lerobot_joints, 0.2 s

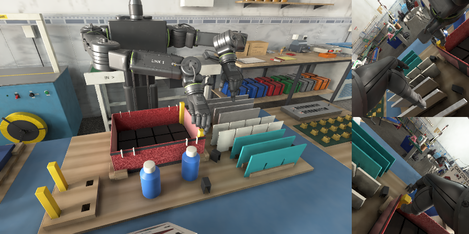R joints 87 -7 -96 64 50 -73 80, 600 139 144, 6 1 -100, 100 1 6, 20, tips 13 17 104, 12 63 105, 5 37 62, -8 34 55, -18 32 50. L joints 75 73 -70 123 61 -73 52, 494 284 208, 0 0 -100, -100 0 0, 61, tips 13 11 103, 13 -89 104, 5 -37 62, -8 -34 56, -18 -33 50. Torso joints 729. Base. Camera 1034 -86 482, -82 25 -52, 28 96 1
{"right_j1.pos": 86.8, "right_j2.pos": -7.3, "right_j3.pos": -96.0, "right_j4.pos": 64.0, "right_j5.pos": 49.7, "right_j6.pos": -72.5, "right_j7.pos": 80.0, "right_grip.pos": 25, "right_thumb_x.pos": 13.0, "right_thumb_y.pos": 16.6, "right_thumb_z.pos": 104.4, "right_index_x.pos": 12.4, "right_index_y.pos": 62.6, "right_index_z.pos": 105.4, "right_middle_x.pos": 5.1, "right_middle_y.pos": 36.6, "right_middle_z.pos": 62.1, "right_ring_x.pos": -8.4, "right_ring_y.pos": 34.2, "right_ring_z.pos": 54.9, "right_little_x.pos": -18.2, "right_little_y.pos": 32.5, "right_little_z.pos": 49.6, "left_j1.pos": 75.1, "left_j2.pos": 73.0, "left_j3.pos": -69.8, "left_j4.pos": 123.3, "left_j5.pos": 61.1, "left_j6.pos": -73.4, "left_j7.pos": 51.9, "left_grip.pos": 76, "left_thumb_x.pos": 12.7, "left_thumb_y.pos": 10.6, "left_thumb_z.pos": 103.2, "left_index_x.pos": 12.9, "left_index_y.pos": -88.9, "left_index_z.pos": 103.9, "left_middle_x.pos": 5.0, "left_middle_y.pos": -36.8, "left_middle_z.pos": 62.3, "left_ring_x.pos": -8.5, "left_ring_y.pos": -33.8, "left_ring_z.pos": 55.8, "left_little_x.pos": -18.1, "left_little_y.pos": -33.2, "left_little_z.pos": 49.9, "t1.pos": 729.2, "forward.pos": 0.0, "left.pos": 0.0, "turn_left.pos": 0.0}

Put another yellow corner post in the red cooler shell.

{"right_j1.pos": 89.4, "right_j2.pos": -4.8, "right_j3.pos": -94.0, "right_j4.pos": 67.3, "right_j5.pos": 51.4, "right_j6.pos": -74.9, "right_j7.pos": 78.8, "right_grip.pos": 25, "right_thumb_x.pos": 13.2, "right_thumb_y.pos": 16.5, "right_thumb_z.pos": 104.4, "right_index_x.pos": 12.3, "right_index_y.pos": 62.3, "right_index_z.pos": 105.4, "right_middle_x.pos": 5.6, "right_middle_y.pos": 36.8, "right_middle_z.pos": 62.2, "right_ring_x.pos": -8.5, "right_ring_y.pos": 33.5, "right_ring_z.pos": 55.6, "right_little_x.pos": -18.1, "right_little_y.pos": 32.5, "right_little_z.pos": 49.5, "left_j1.pos": 75.2, "left_j2.pos": 73.0, "left_j3.pos": -69.8, "left_j4.pos": 123.4, "left_j5.pos": 61.1, "left_j6.pos": -73.4, "left_j7.pos": 52.0, "left_grip.pos": 75, "left_thumb_x.pos": 12.6, "left_thumb_y.pos": 10.4, "left_thumb_z.pos": 103.3, "left_index_x.pos": 13.3, "left_index_y.pos": -89.1, "left_index_z.pos": 104.2, "left_middle_x.pos": 4.8, "left_middle_y.pos": -36.3, "left_middle_z.pos": 63.1, "left_ring_x.pos": -8.5, "left_ring_y.pos": -33.9, "left_ring_z.pos": 55.7, "left_little_x.pos": -17.9, "left_little_y.pos": -33.3, "left_little_z.pos": 49.9, "t1.pos": 729.2, "forward.pos": -0.1, "left.pos": -0.1, "turn_left.pos": 0.0}
